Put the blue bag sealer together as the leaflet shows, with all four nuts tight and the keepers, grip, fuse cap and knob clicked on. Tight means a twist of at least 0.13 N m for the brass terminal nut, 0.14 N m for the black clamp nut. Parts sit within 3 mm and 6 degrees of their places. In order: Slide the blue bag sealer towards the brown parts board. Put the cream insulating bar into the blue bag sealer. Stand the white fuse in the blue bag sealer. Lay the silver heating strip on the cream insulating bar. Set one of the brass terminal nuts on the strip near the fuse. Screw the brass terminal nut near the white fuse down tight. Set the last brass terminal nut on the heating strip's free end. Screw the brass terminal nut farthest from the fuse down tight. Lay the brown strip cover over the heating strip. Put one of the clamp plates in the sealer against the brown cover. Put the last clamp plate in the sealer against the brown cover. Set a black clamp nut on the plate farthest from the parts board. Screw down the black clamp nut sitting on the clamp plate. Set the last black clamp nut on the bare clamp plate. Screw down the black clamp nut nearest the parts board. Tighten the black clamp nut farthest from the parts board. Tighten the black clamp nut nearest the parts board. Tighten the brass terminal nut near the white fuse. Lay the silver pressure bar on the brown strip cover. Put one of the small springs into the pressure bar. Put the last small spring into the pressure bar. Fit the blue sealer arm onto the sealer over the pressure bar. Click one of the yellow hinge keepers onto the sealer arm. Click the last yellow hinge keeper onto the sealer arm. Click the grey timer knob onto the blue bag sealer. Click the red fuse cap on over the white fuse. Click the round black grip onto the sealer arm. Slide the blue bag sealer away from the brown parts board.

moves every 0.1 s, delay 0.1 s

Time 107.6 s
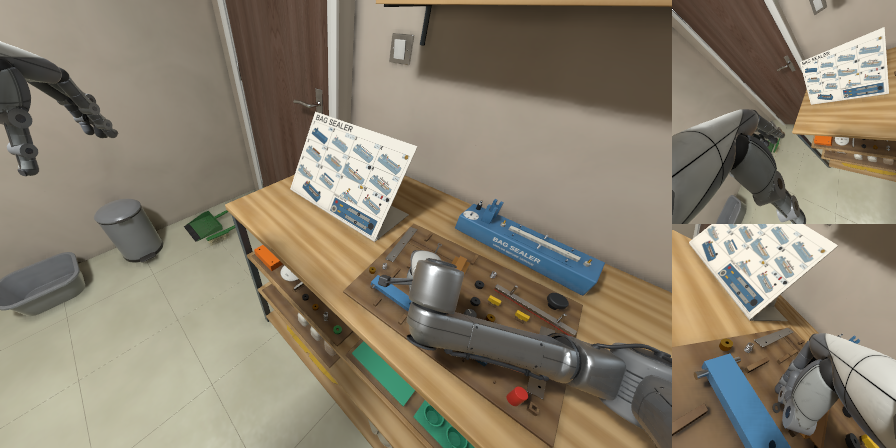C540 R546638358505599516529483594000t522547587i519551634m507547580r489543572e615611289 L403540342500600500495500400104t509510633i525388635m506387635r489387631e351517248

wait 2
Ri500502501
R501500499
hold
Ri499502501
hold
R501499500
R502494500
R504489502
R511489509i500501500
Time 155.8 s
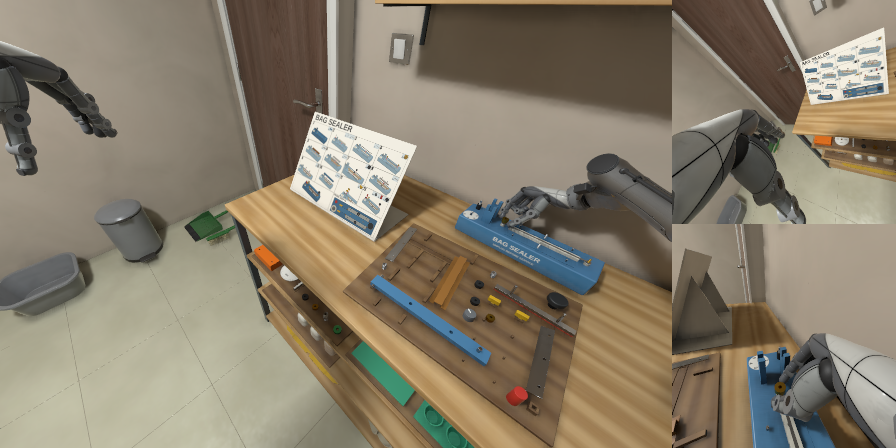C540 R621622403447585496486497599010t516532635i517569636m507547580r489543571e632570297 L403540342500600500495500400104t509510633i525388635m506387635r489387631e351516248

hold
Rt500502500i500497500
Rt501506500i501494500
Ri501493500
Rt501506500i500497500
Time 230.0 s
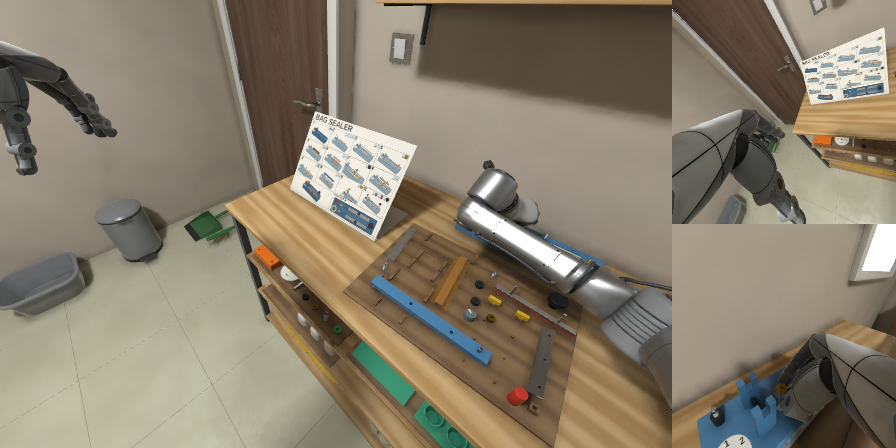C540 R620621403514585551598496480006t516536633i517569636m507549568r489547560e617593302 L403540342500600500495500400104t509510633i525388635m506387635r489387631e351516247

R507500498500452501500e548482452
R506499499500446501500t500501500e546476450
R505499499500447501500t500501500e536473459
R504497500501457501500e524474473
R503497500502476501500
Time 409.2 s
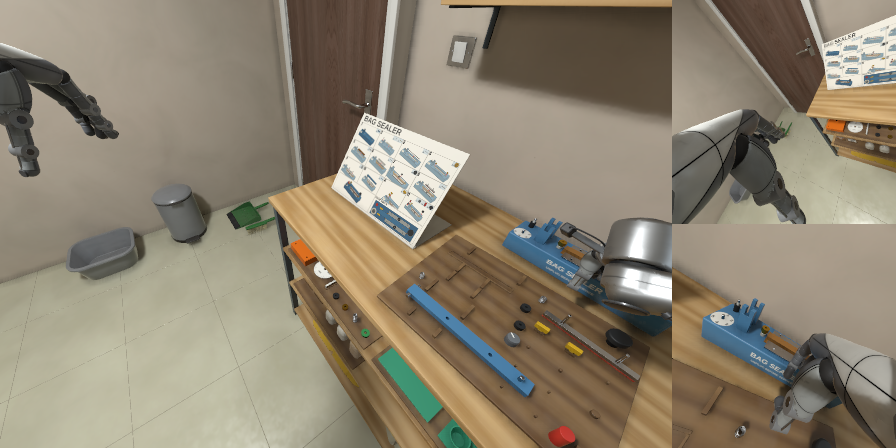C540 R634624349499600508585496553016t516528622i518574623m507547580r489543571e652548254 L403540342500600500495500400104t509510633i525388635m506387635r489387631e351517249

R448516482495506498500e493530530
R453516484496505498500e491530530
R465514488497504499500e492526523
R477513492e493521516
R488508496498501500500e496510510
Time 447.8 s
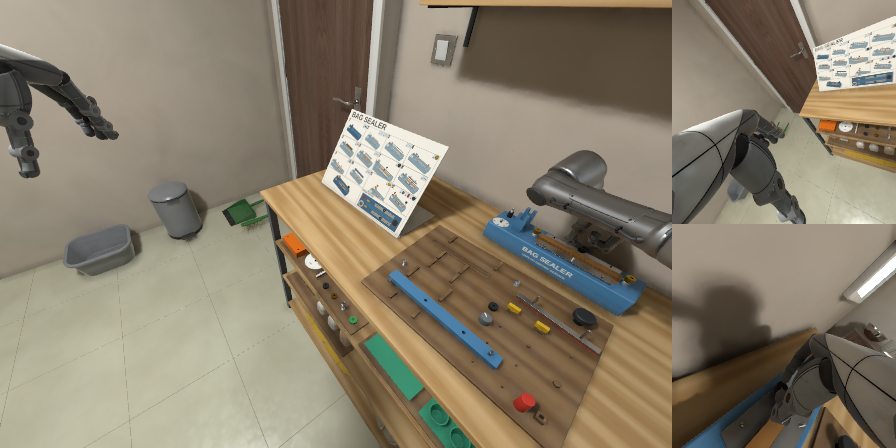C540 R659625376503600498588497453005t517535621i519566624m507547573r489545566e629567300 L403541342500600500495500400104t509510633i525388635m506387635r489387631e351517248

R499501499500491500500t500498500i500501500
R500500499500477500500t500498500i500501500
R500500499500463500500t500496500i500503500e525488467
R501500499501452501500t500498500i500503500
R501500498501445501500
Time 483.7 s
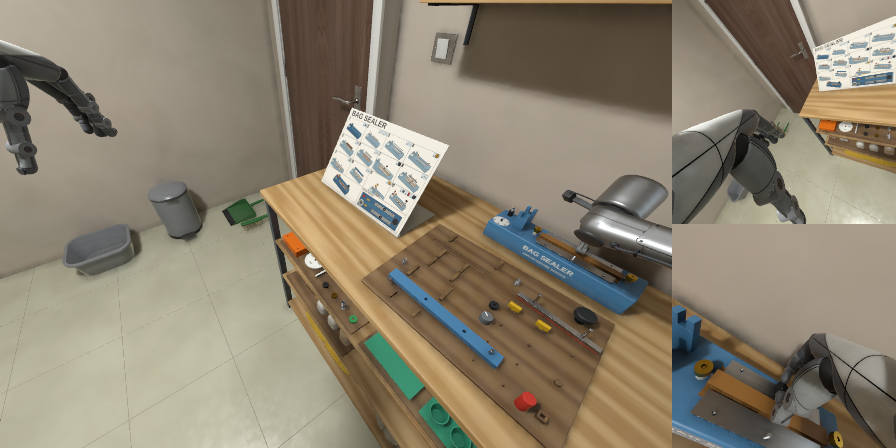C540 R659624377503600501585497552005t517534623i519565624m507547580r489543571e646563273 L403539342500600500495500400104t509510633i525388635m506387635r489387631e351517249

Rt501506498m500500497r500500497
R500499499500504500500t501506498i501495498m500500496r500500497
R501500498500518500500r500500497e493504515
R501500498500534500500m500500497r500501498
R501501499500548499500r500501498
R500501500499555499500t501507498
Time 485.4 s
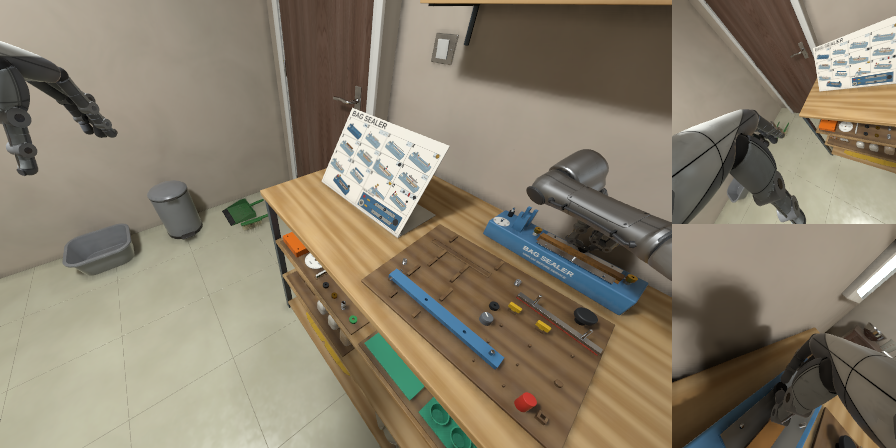C540 R659624376503600498588497452005t517534622i519565624m507547573r489544565e629571300 L403540342500600500495500400104t509510633i525388635m506387635r489387631e351517248

Rt500499500i500502500
Rt499496500i499504500
Rt499492500i499507500m500500502r500500502
Ri499506500m500500504r500499504
Rt499497501m500500505r500499504
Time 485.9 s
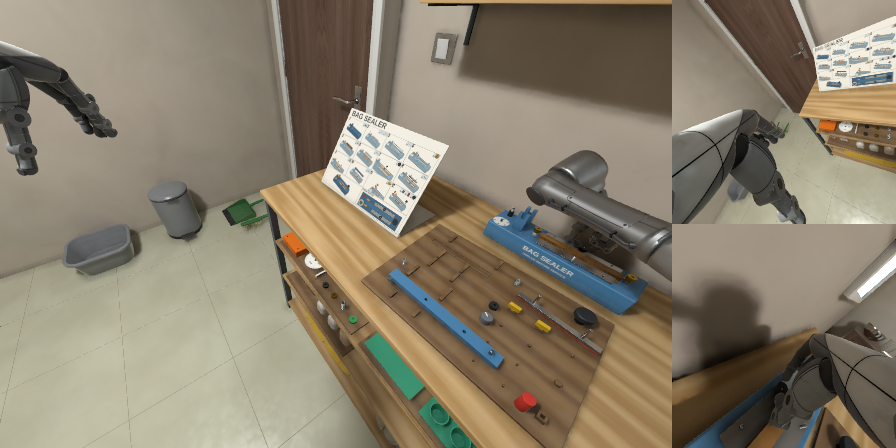C540 R659624376503600498588497452013t516530622i518570624m507547574r489544566e628571300 L403540342500600500495500400104t509510633i525388635m506387635r489387631e351517248

Rt500501501m500500504r500500503
Rr500500502
Rt500501500m500500502
Rm500500501r500500501
R500497499
R499490498
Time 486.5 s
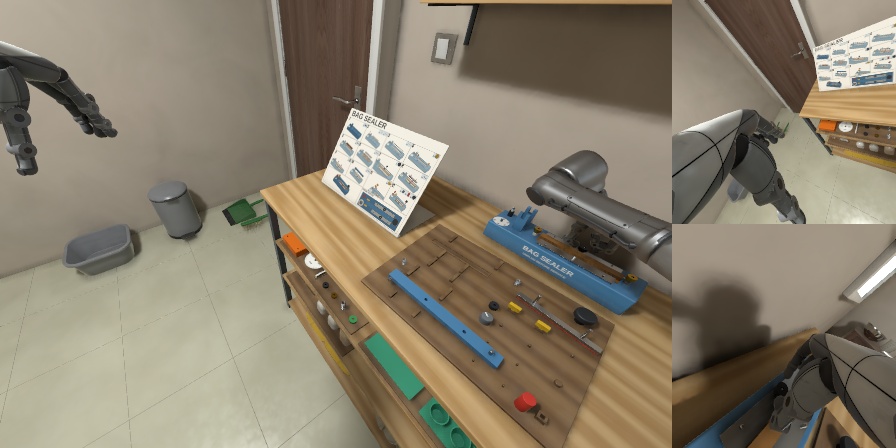C540 R659624376503600498588497452016t516528623i518574624m507547580r489544571e628571300 L403540342500600500495500400104t509510633i525388635m506387635r489387631e351517248

R495485497500496500500
R484487491500484500500
R473492485500473500500
R467497481500467501500
R465500480500466501500
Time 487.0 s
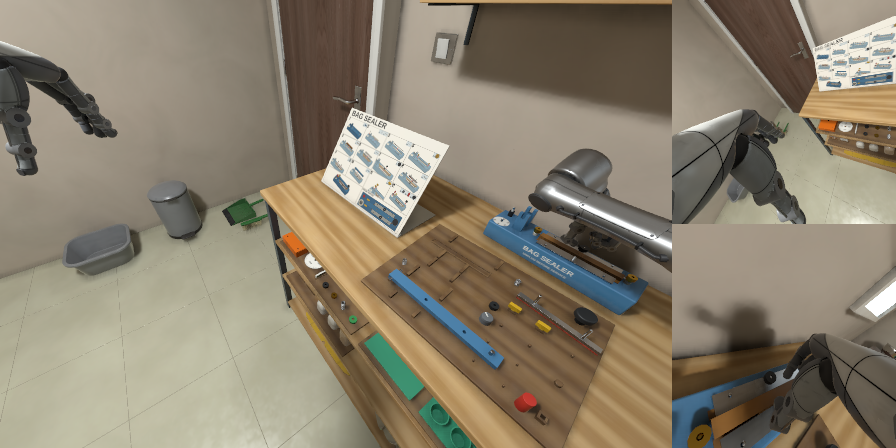C540 R652619372504600499597496476016t516528623i518574624m507547580r489544571e635569292 L403540342500600500495500400104t509510633i525388635m506387635r489387631e351517248

R464503481500466501500e520490466
R464505482500466501500e518487466
R464505482500465501500
R465506481500465501500
R465506481500466502500
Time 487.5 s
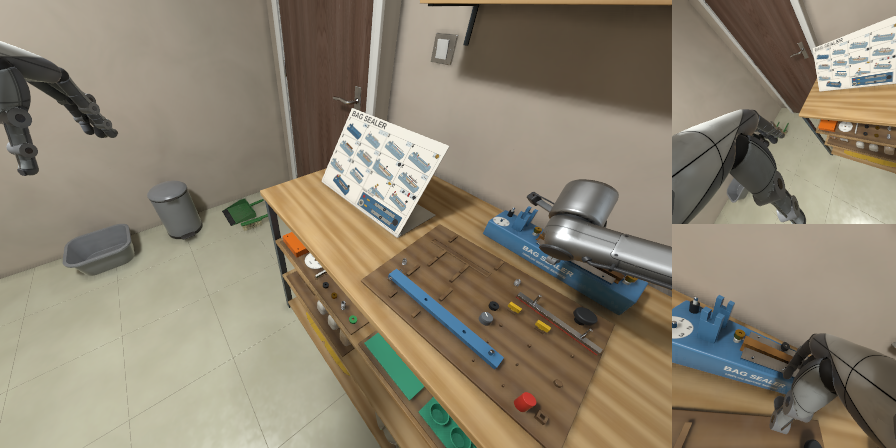C540 R632622362505600502590495543016t516528623i518574624m507547580r489544571e647563271 L403540342500600500495500400104t509510633i525388635m506387635r489387631e351517248

R465507482500466502500
R465507482500465501500
R465507482500465501500
R465507482500466501500
R465508482500466501500e504487482
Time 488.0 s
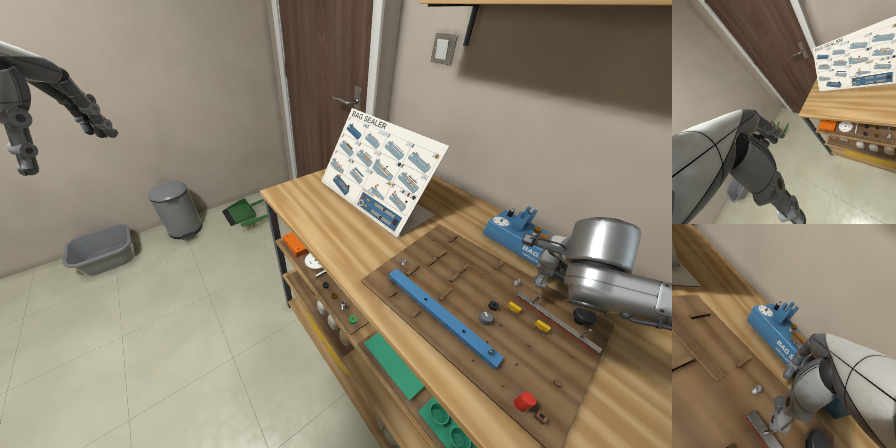C540 R615625354503600503554496584016t516528623i518574624m507547580r489544571e651559260 L403540342500600500495500400104t509510633i525388635m506387635r489387631e351517249

R465509481500465501500
R466509482500465501500
R466511482500466501500
R468511484501468501500
R475510487501475501500
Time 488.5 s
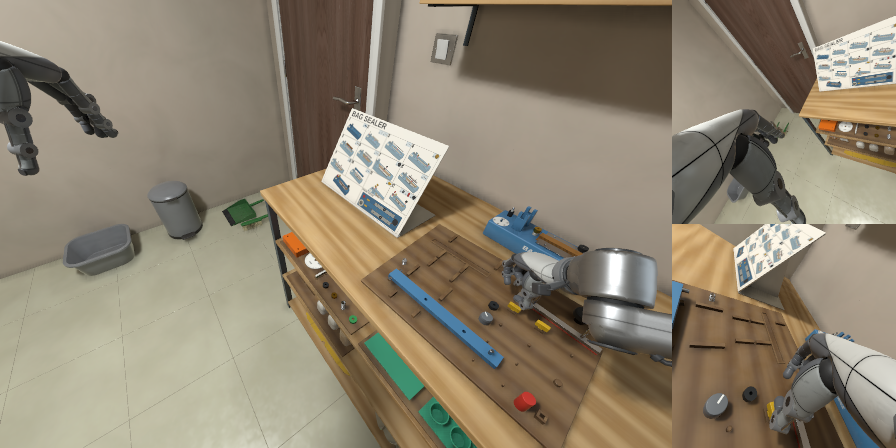C540 R597630345501600504497496600016t516528623i518574624m507547580r489544571e653554253 L403540342500600500495500400104t509510633i525388635m506387635r489387631e351517249

R484508491500483501500
R492505495500491501500
R498501498500497501500
hold
hold
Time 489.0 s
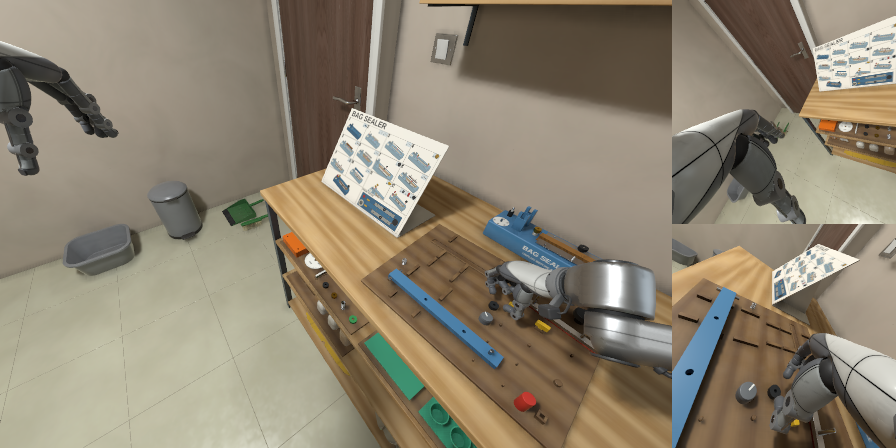C540 R591633342499600504475496597016t516528623i518574624m507547580r489544571e653555252 L403540342500600500495500400104t509510633i525388635m506387635r489387631e351517249

R500503501
R499507502
R499510501499500501500
R500511500
R500511499500500500500
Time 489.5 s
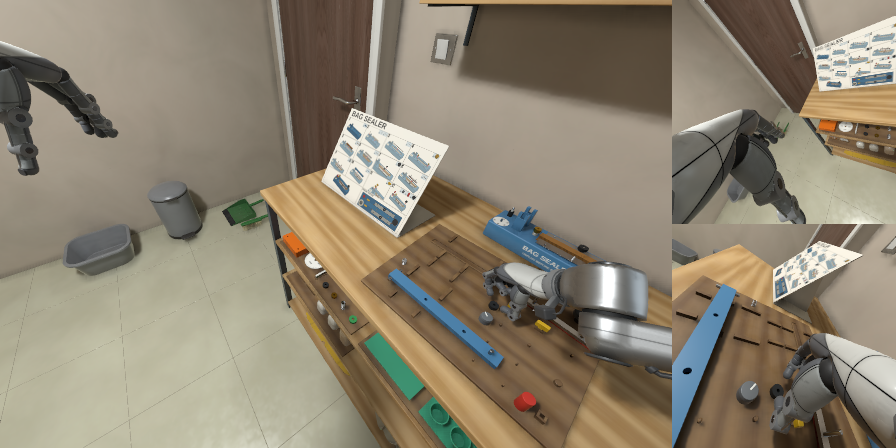C540 R591636343498600503476496597016t516528623i518574624m507547580r489544571e653557253 L403540342500600500495500400104t509510633i525388635m506387635r489387631e351517249

R500509499
R500505499
R500501499
hold
hold
Rt501504500i500496500
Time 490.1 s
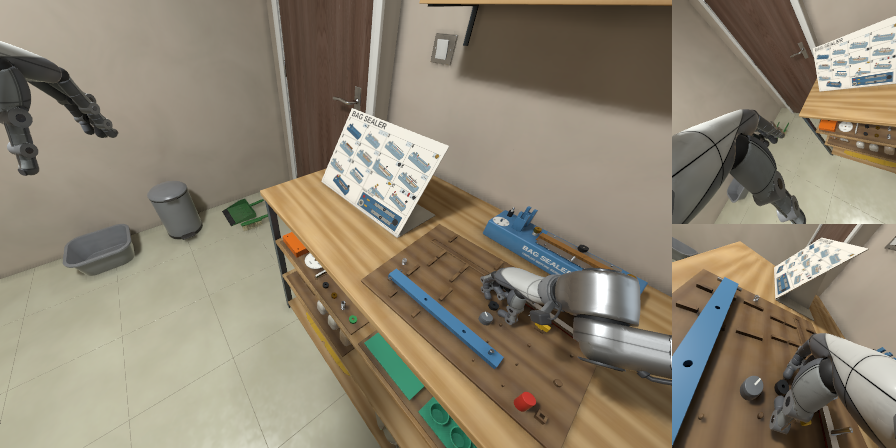C540 R591640343499600504476496597016t516528623i518574624m507547580r489544571e652560253 L403540342500600500495500400104t509510633i525388635m506387635r489387631e351517249

Rt501506500i500495500
Rt501506500i500495500
Rt501506500i501494500
Rt501506500i501494500
Rt500502499i500499499
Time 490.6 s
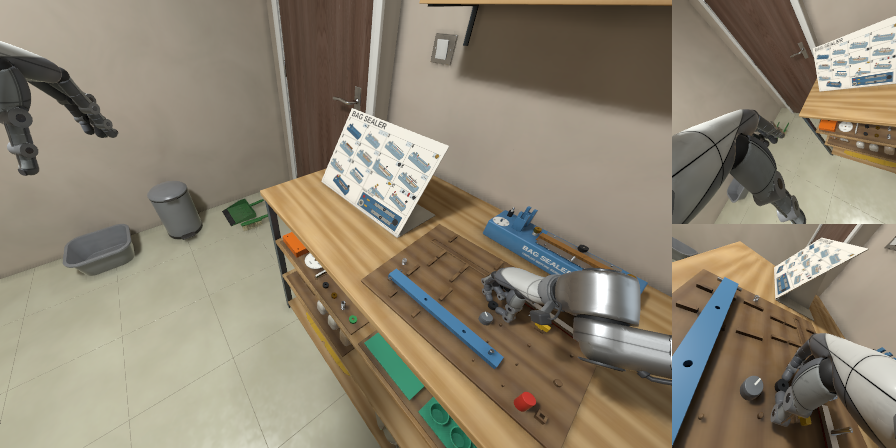C540 R591639343499600504476496597006t517535623i518567625m507547580r489544571e652560253 L403540342500600500495500400104t509510633i525388635m506387635r489387631e351517249

Rt500505498i500496497m500500499r500500499
Rt501508497i502492496m500500497r500500497
Rt501510497i502490496m500500496
Rt501510497r500500497
R500497499t501510497i501490496m500500497r500500497
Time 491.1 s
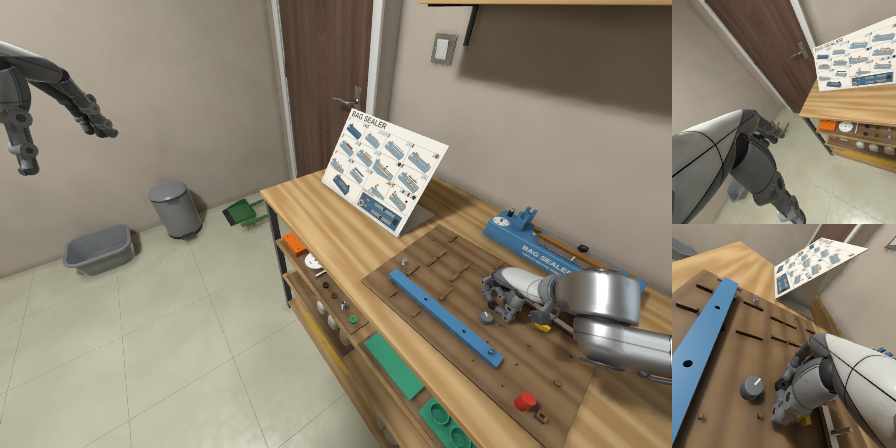C540 R591640343499600504476496597004t517536622i519567623m507547576r489544568e652560253 L403540342500600500495500400104t509510633i525388635m506387635r489387631e351517249

R500493499t501510497m500500497r500500497
R500488499t501510497m500500497r500500497
R499484499t501510497m500500497r500501497
R500483499
R500486499t501510497m500500497r500501497
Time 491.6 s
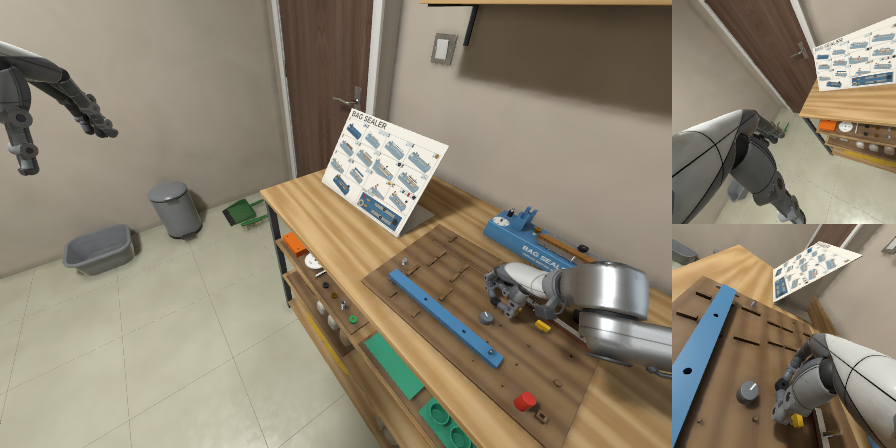C540 R591634343499600504476496597004t517536622i518567623m507547572r489544563e653557253 L403540342500600500495500400104t509510633i525388635m506387635r489387631e351517249

R500491499
Rt501510497m500501498r500501498
hold
R500499499
Rt501510497m500501499r499501500
R504497501500501500500
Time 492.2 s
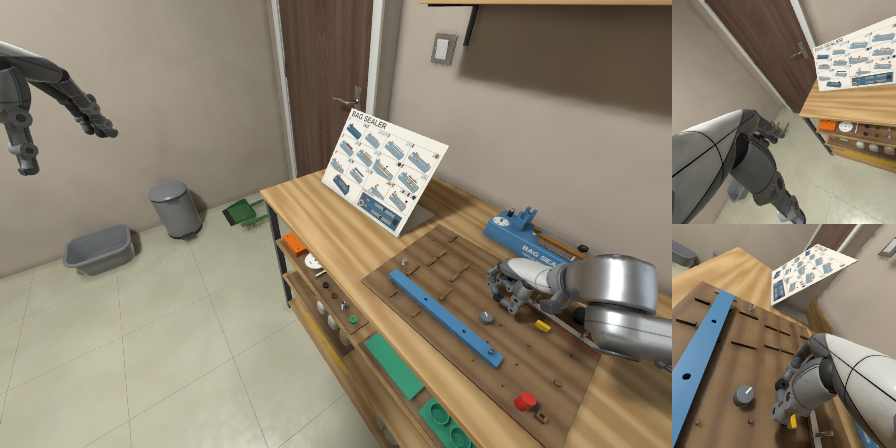C540 R591632343499600504476496597005t517536622i518567623m507548569r489546560e653554252 L403540342500600500495500400104t509510633i525388635m506387635r489387631e351517249

R510495504501503500500
R521492509502505500500
R533489513502508500500
R543488517502511500500
R548487519503512500500
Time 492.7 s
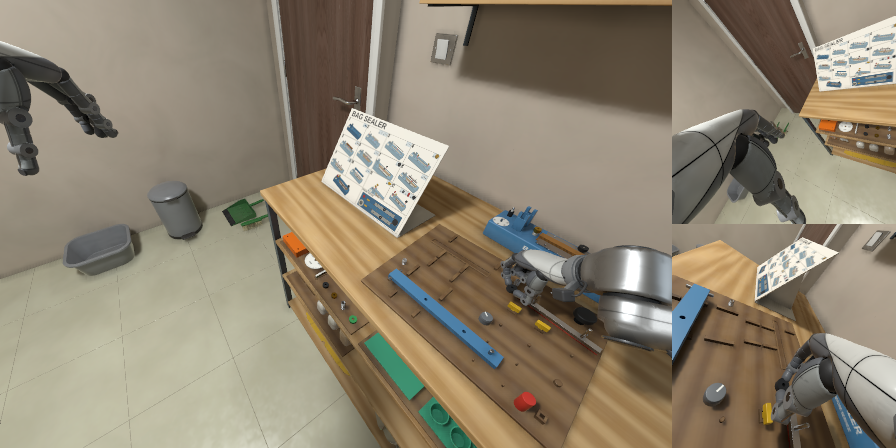C540 R604627349499600506487494599005t517536622i518567623m507549568r488547560e653549250 L403540342500600500495500400104t509510633i525388635m506387635r489387631e351517249

R550488520503512499500e499489499
R551488521503512499500
R550489521503512500500
R550490521503513500500t501510496
R549491520503513500500t501510496
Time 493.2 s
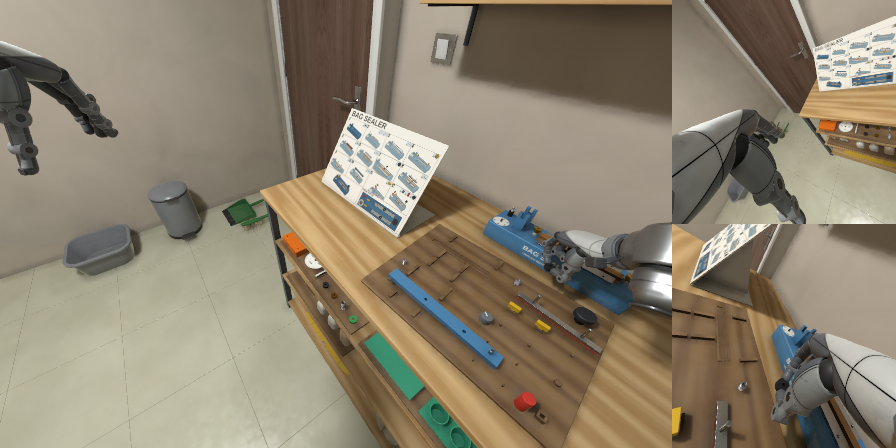C540 R630622361500599511508489599005t517536622i518567623m507549568r488547560e652545250 L403540342500600500495500400104t509510633i525388635m506387635r489387631e351517249

R546492519503512500500t501510497
R538495516503509499500t501509497
R527499511503507499500
R515501506t501510497
R506500502501502499500t501509497
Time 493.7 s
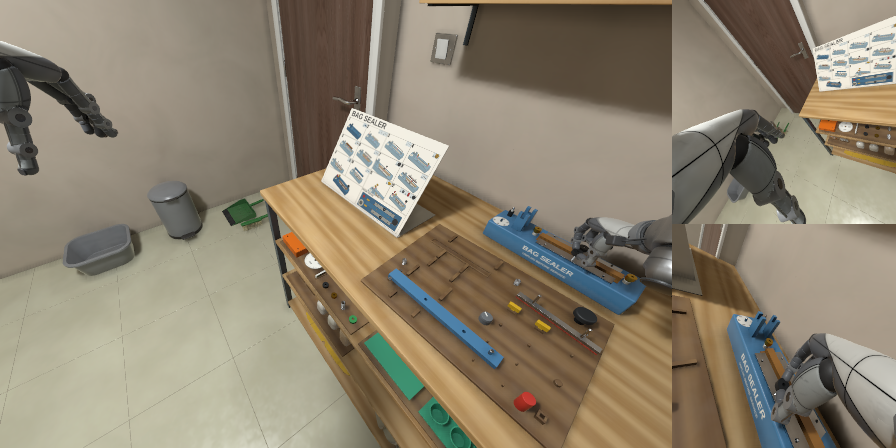C540 R647621368501599514523486596005t517536622i518567623m507549568r488547560e652548252 L403540342500600500495500400104t509510633i525388635m506387635r489387631e350517249

Rt501509497
Rt501509497
Rt501510497
Rt501510497
Rt501509497
R499500499t501509497
Rt501510497
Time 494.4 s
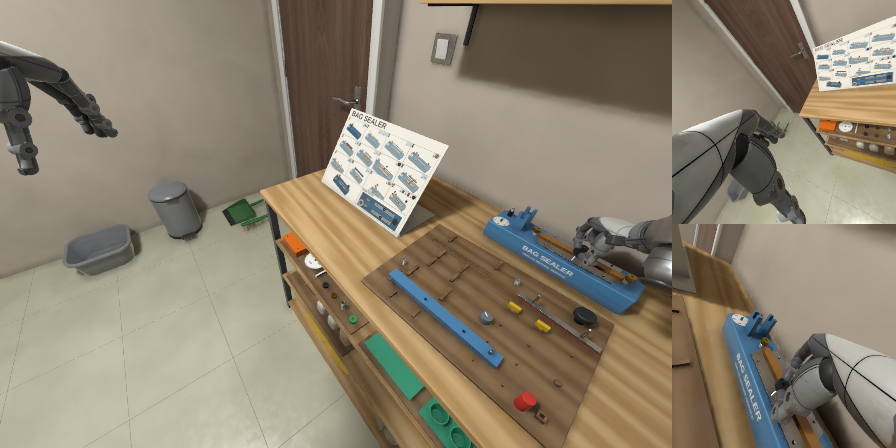C540 R648621369502599515524485596005t517536622i518567623m507549568r488547560e652549252 L403540342500600500495500400104t509510633i525388635m506387635r489387631e351517249

Rt501510497
Rt501509497
Rt501509497
Rt501510497
R499503499t501510497
R499506499t501509497
R500508499t501509497
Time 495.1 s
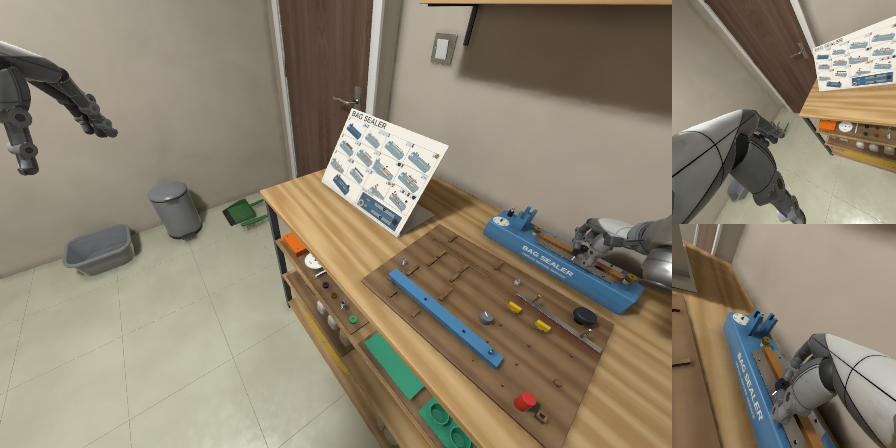C540 R648622369502599515524485596005t517536622i518567623m507549568r488547560e652549252 L403540342500600500495500400104t509510633i525388635m506387635r489387631e351517249

R500507499t501510497
R500506498t501509497
R500506498500499500500t500509498
R500505499t500509498
Rt500509498
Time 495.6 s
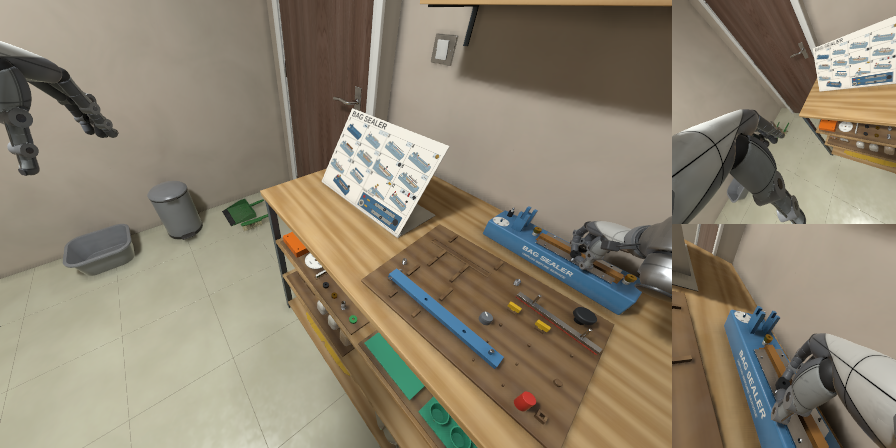C540 R648624368503599515523485596005t517537622i518567623m507549568r488547560e653551253 L403540342500600500495500400104t509510633i525388635m506387635r489387631e351517249

Rt500509497
R499495498t500509497
R499492498t500509497
R499490499t500509498
R499489499t500509497
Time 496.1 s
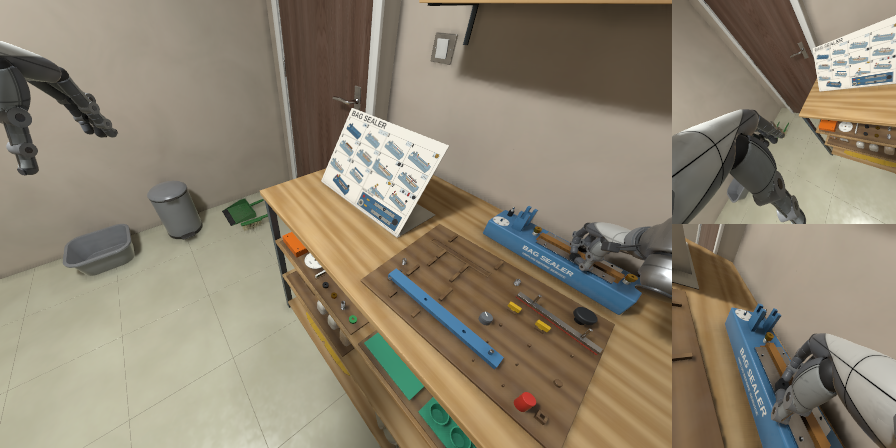C540 R648624368502599514523485596005t517537622i518567624m507549568r488547560e652551252 L403540342500600500495500400104t509510633i525388635m506387635r489387631e350517248

Rt500509497
R499496498t501511496i502489495
Rt501511497
Rt501511497
Rt501511497i502489496
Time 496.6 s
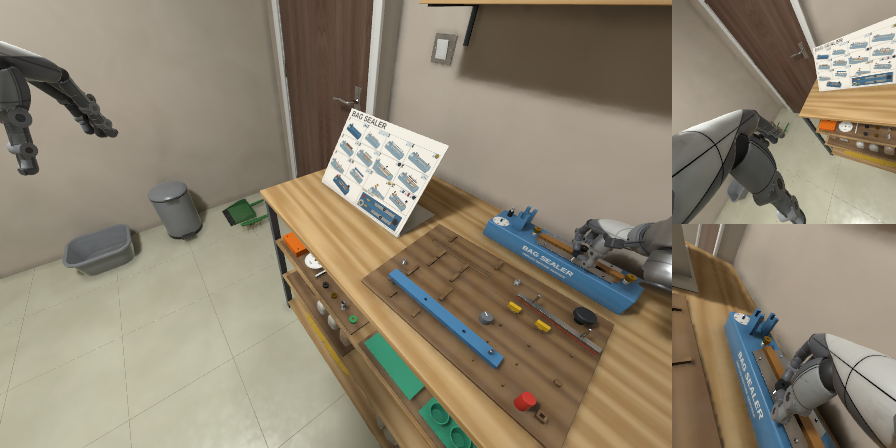C540 R648622368502599515523485596005t517536623i518566624m507549568r488547560e652549252 L403540342500600500495500400104t509510633i525388635m506387635r489387631e351517249

Rt501511496
R500499499t501511496
R500500500t501511496
R499501500t501511496
R499501500t501511496
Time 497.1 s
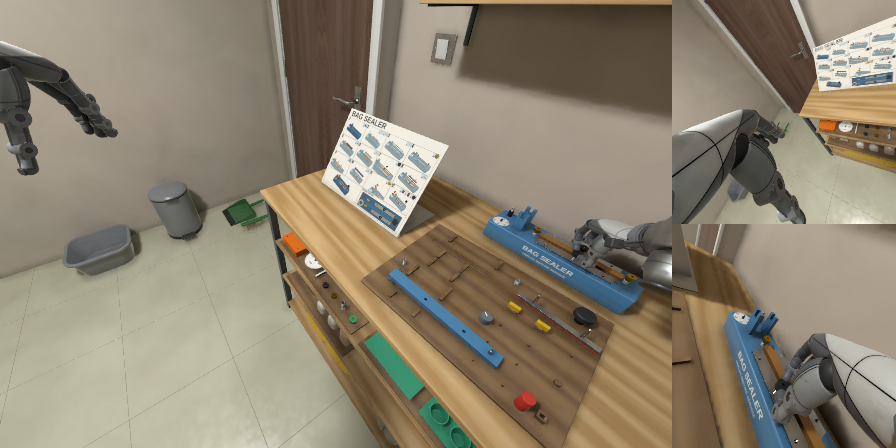C540 R648622369502599515523485596005t517536622i518566624m507549568r488547560e652549252 L403540342500600500495500400104t509510633i525388635m506387635r489387631e351517249

R500501499t501511496i502489495
R500501498t501511496
R500501499t501511497
R500501500t501511497
Rt501511496
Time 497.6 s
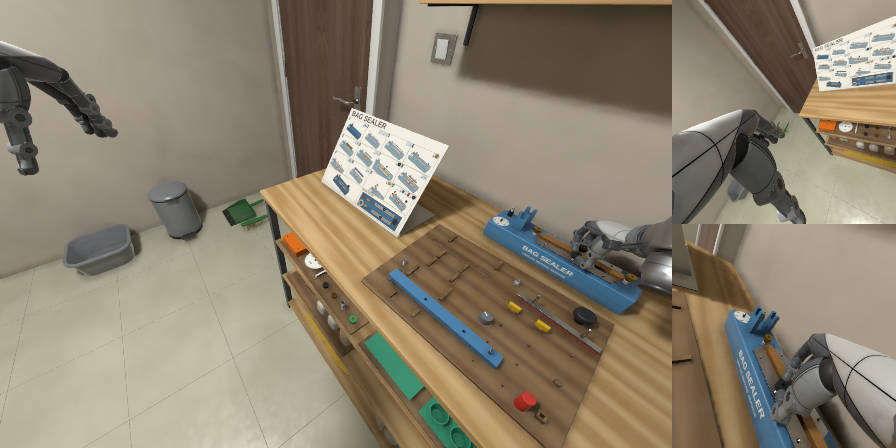C540 R648623369502599515523485596005t517536622i519566624m507549568r488547560e652550252 L403540342500600500495500400104t509510633i525388635m506387635r489387631e351517249

R499500499t501511496
R498500499t501511496
R499501499t501511496
R499501499t501511496
R500501499t501511497
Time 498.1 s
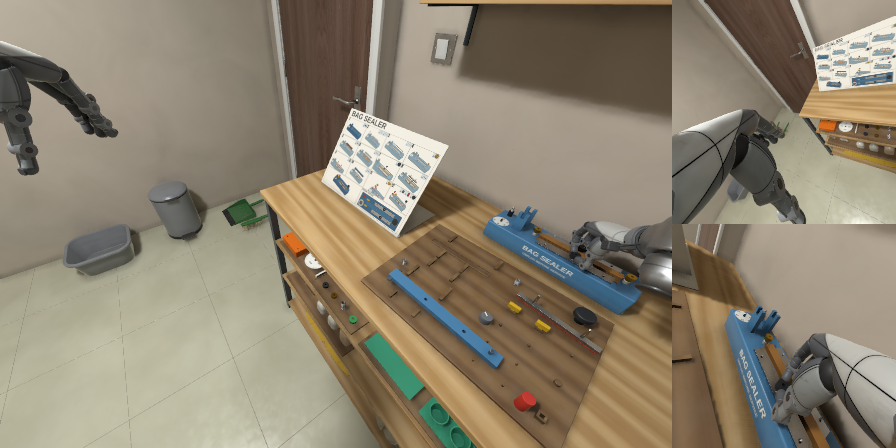C540 R648624369502599515523485596005t517536622i519566624m507549568r488547560e652551253 L403540342500600500495500400104t509510633i525388635m506387635r489387631e351517249

R500501499t501511497
R500501499t501511497
Rt501511496
R499500499t501511496
Rt501511496
Rt501511497
Rt501510497
R499500499500507500500t501510497
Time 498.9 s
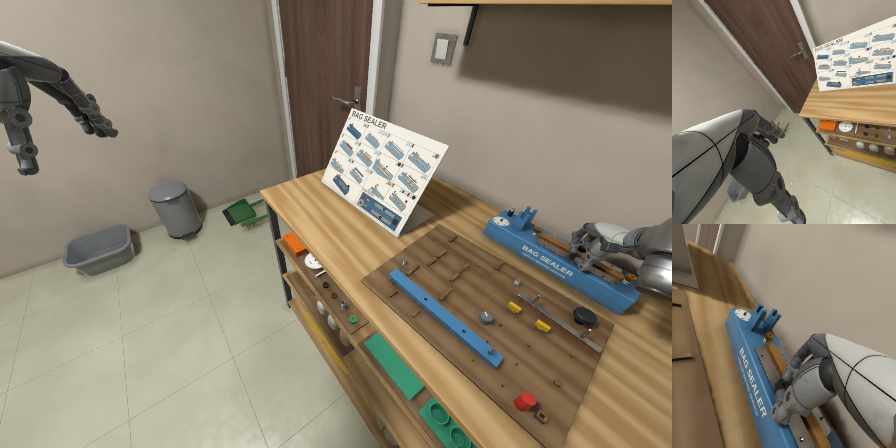C540 R648625369502599515523485596005t517536622i519566624m507549568r488547560e652551253 L403540342500600500495500400104t509510633i525388635m506387635r489387631e351517249

R499500499500520500500t501510497e499509507
R498500499500532500500t501511497
R498500500500541499500t501510497
R498500500500546499500t501511497
R498500501500547499500t501511497
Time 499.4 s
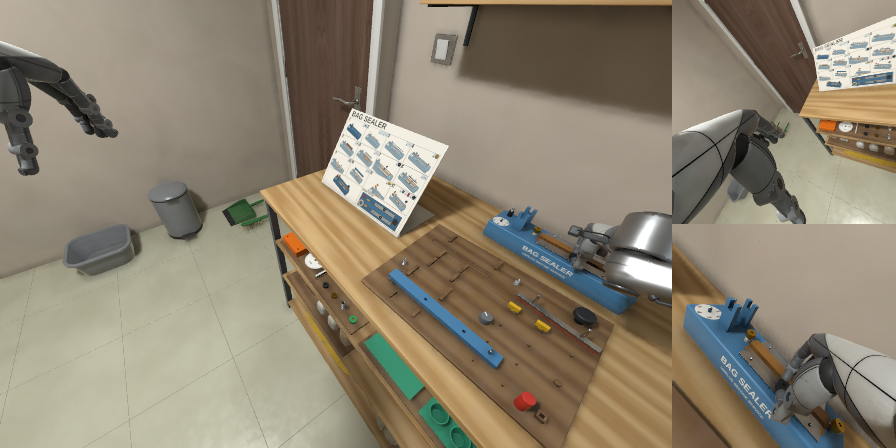C540 R648625369509599512565485575005t517536622i519566624m507549568r488547560e652557257 L403540342500600500495500400104t509510633i525388635m506387635r489387631e351517249

R498500501499547499500t501511497e482531548
R499500501499547499500
R499500502499545499500
R499500502499542499500
R499500501499530499500e478514536
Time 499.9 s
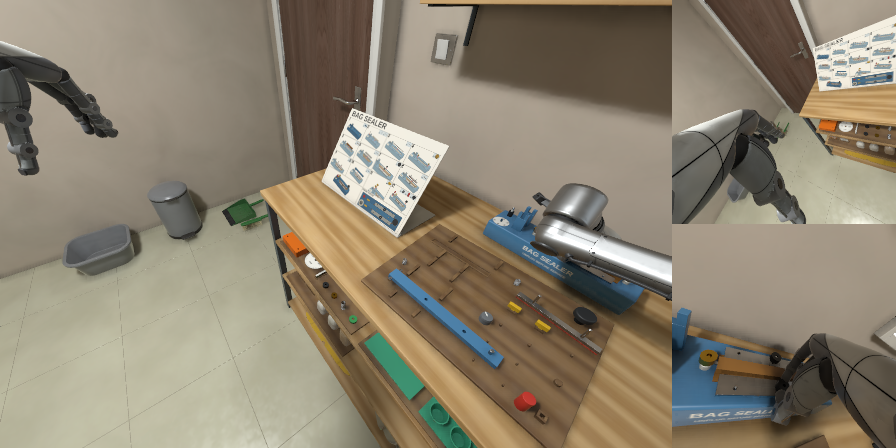C540 R648625368514599502599486504005t517536622i519566624m507549568r488547560e643572279 L403540342500600500495500400104t509510633i525388635m506387635r489387631e351517249

R500500501499515499500
R500499500
hold
hold
Rt501506499i501494498
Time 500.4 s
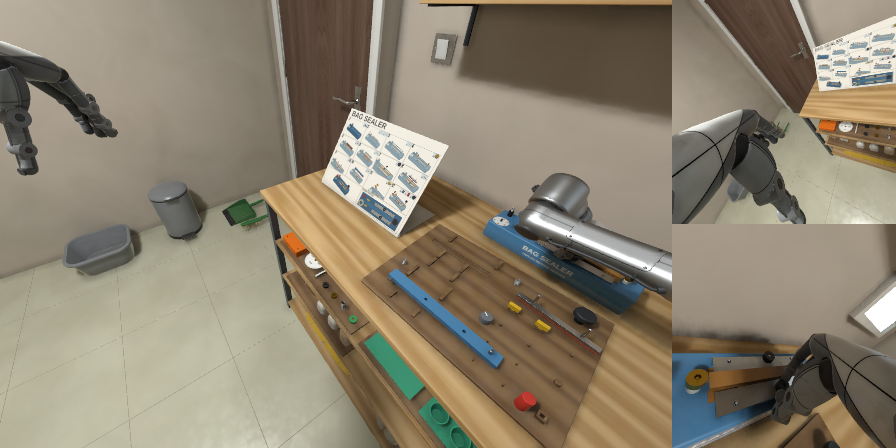C540 R648625368515599499598485484005t517536622i519566624m507549568r488547560e638575287 L403540342500600500495500400104t509510633i525388635m506387635r489387631e351517249

R500500500500499500500t500500499i500499500
R501500500500497500500t500499500i500501500
R501500500500493500500
R501499500500480501500t500499500i500500499
R501499498500466502500t500499500i500501500
R502498497500453502500t499495500i499504500e526473454
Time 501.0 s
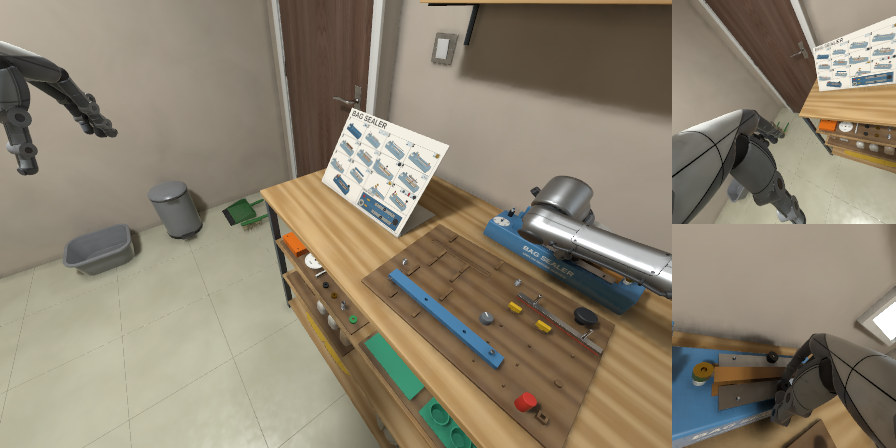C540 R648625368515599500599485498008t517534622i518568624m507549568r488547560e640574283 L403540342500600500495500400104t509510633i525388635m506387635r489387631e351517248

R502498498500445502500i499505500
R502498498499441502500t500496500i500505500
R501499499499441503500t500499500
R501499499499446503500t500501500i500502500
R500499499499451502500e503468484
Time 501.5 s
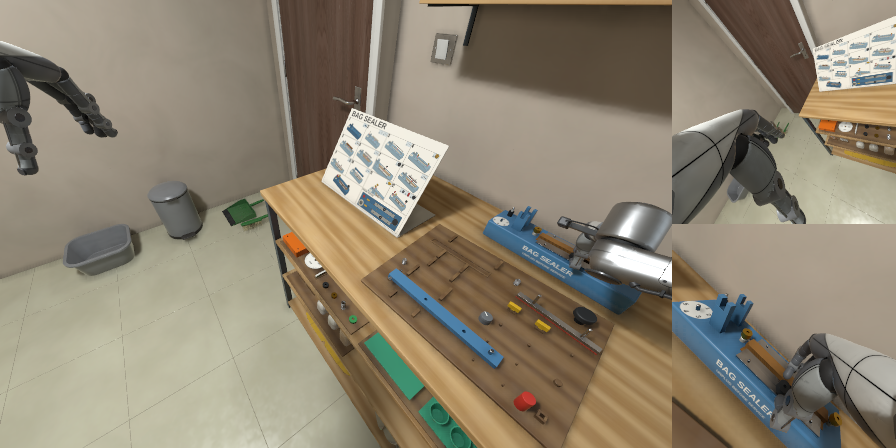C540 R648625369507599507560490579016t516529622i518573623m507549568r488547560e651559260 L403540342500600500495500400104t509510633i525388635m506387635r489387631e351517249

R501498499499457502500
R502496499500464502500i500501501
R502497500500469501500i500498501m500499504r500499503
R502497500500471500500i500497500m500498508r501497507
R501497500499469500500m500498508r501497507e498513515
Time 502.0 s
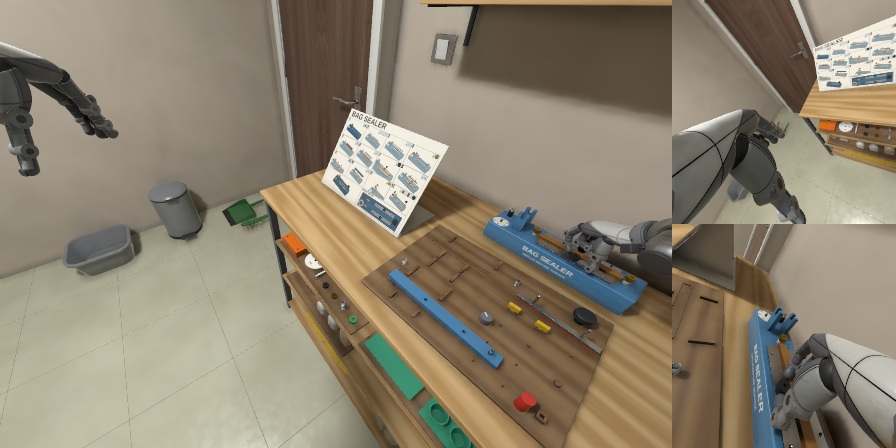C540 R648625369500600507491493599014t516530622i518574624m507548569r488546561e651547257 L403540342500600500495500400104t509510633i525388635m506387635r489387631e351517248

R499497501499464500500m500500506r500499506e498532517
R498498500498461500500m500500504r500500504
R499498499498458500500
R499497500498456499500m500500502
R498499499498464499500r500500501
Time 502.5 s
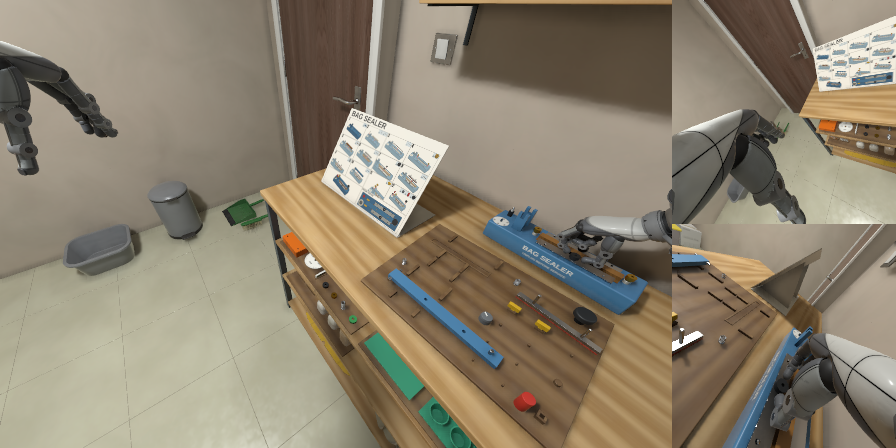C540 R648624369497600505433495574012t516530622i518572624m507547579r489544570e649558267 L403540342500600500495500400104t509510633i525388635m506387635r489387631e350517249

R498499499498482500500
hold
hold
hold
hold
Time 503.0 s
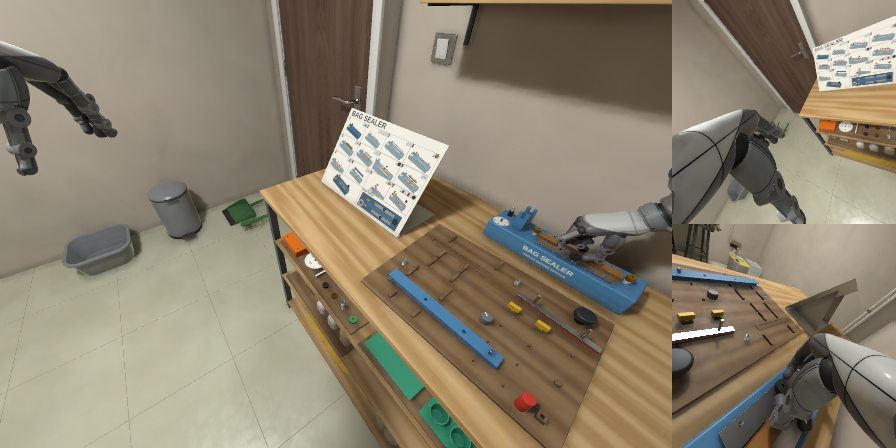C540 R648624369496600503413495549012t516530622i518572624m507547580r489544571e644563278 L403540342500600500495500400104t509510633i525388635m506387635r489387631e351517248

hold
R500499499
R501499499
hold
hold
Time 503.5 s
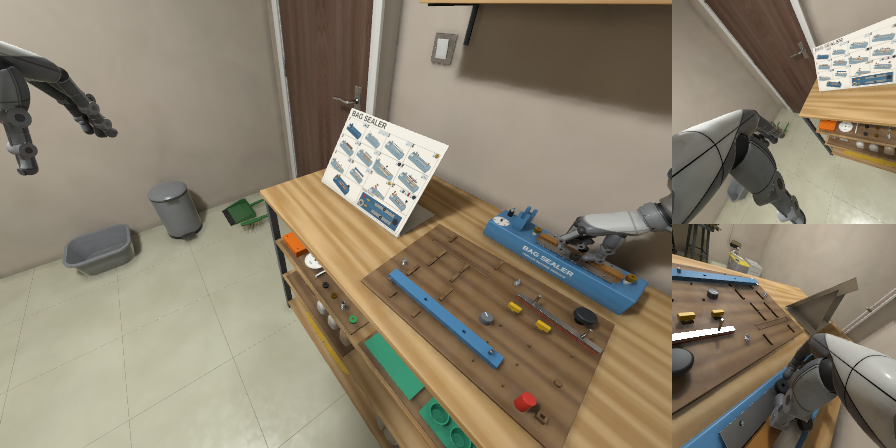C540 R648624369496600502413496550012t516530622i518572624m507547580r489544571e644563279 L403540342500600500495500400104t509510633i525388635m506387635r489387631e351517248

hold
Rt500504500i500497500
Rt501505500i501495500
Rt501505500i501495500
Rt501506500i500499500
Rt500501499i500498499
